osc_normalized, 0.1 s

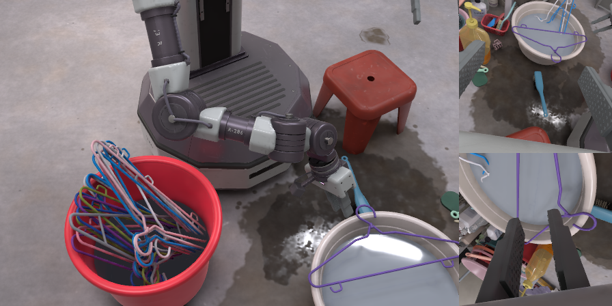R 569 1 309, 46 19 -87, -87 -9 -48, 26. L 331 424 539, 77 -43 -47, -48 -88 2, 104. Camera 928 -510 1298, -52 29 -80, 49 87 0

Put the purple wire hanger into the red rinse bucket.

[0.002, 0.000, -0.055, 0.000, 0.000, 0.000, 0.50, 0.000, 0.000, 0.000, 0.000, 0.000, 0.000, -1.00]
